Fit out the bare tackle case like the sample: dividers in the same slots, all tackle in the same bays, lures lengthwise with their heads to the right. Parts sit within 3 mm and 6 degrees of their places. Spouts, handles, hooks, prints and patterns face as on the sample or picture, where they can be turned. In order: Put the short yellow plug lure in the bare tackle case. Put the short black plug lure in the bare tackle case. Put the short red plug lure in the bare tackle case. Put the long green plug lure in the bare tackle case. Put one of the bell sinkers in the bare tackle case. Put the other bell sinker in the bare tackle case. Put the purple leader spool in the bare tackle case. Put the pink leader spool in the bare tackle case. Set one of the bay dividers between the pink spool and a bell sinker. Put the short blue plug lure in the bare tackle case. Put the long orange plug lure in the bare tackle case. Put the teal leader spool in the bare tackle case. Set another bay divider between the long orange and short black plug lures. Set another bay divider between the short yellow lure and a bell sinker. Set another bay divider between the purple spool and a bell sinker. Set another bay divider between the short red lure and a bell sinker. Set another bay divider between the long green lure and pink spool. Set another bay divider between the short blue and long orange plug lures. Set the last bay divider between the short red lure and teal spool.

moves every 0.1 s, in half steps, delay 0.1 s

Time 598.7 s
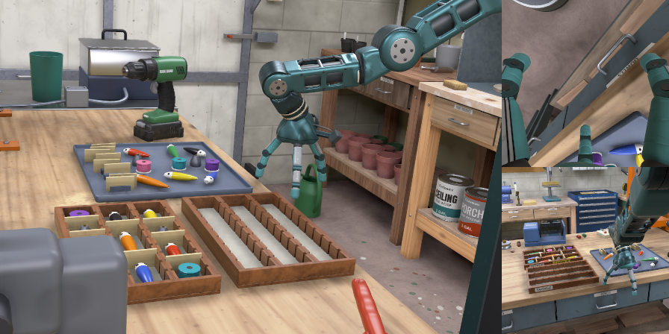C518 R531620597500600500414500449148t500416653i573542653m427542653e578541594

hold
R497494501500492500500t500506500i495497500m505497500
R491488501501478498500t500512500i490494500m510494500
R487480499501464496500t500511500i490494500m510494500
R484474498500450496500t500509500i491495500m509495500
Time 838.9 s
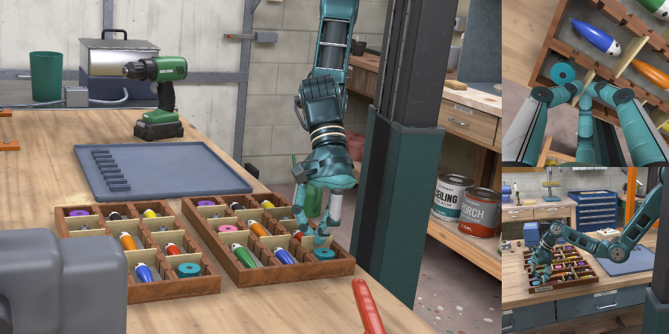C518 R536614507494600495462503593000t500489653i506503651m494503651e544574589

Rt500499500i501501500m499501500
Rt500499499i502501499m498501499
Rt500497499i503502499m497502499
R500500500t500497499i503502500m497502500
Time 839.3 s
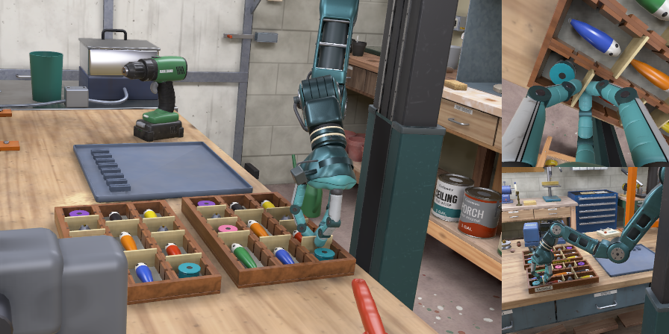C518 R536614507494600495462502593006t500485653i508505651m492505651e544574589

hold
Rt500501500i503502501m498501501
Rm498501501
Rm498501501
R500500500
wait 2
R500486500
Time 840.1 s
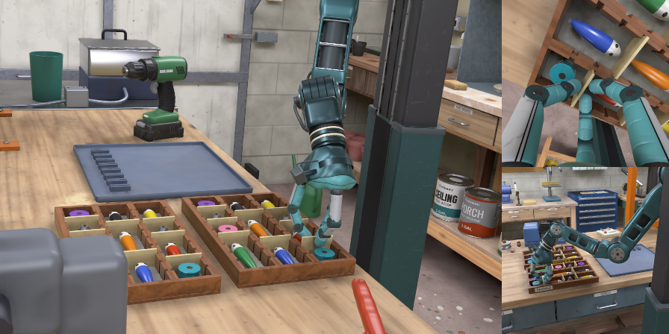C518 R536614507494600495462503593013t500485653i513507652m488507652e544574589

R500472500501500498500
R501474496505500494500
R502486491509500489500
R503496487507500491500
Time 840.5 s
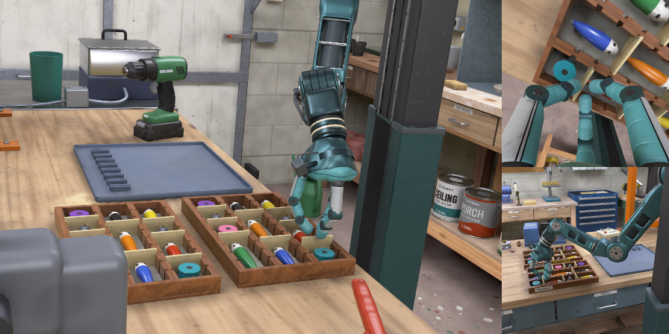C518 R536610507495600495462502593013t500485653i513507652m488507652e543572587

R504504485
R503512490
R501518498
R500518503
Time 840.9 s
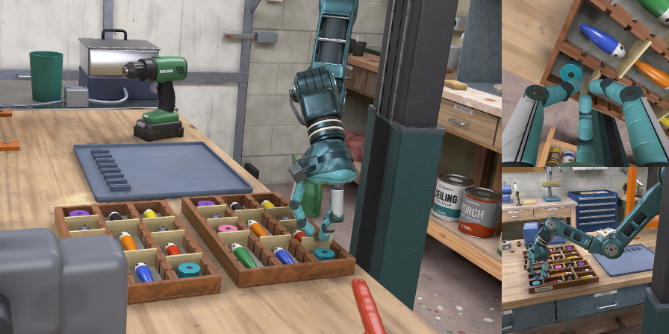C518 R537611504500600500462500593013t500485653i512507652m488507652e542570583

R500516503i501501501m499501501
hold
Rm498501501
R500494500
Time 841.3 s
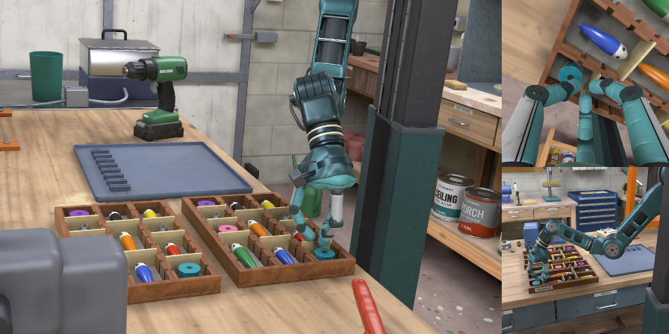C518 R537612504500600499462501593012t500485653i512507652m488507652e542570584

R500482500i502501501
R500484500
R500494500i500500499
Ri499500500
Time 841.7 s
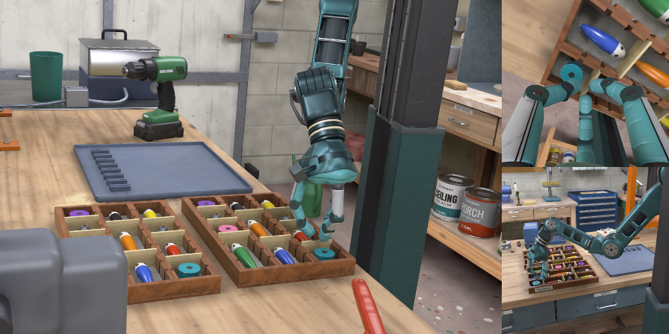C518 R537610504500600499462501593015t500485653i514508653m486508653e542570584

R500498500
R499496502
R494486513
R486474530500502500500
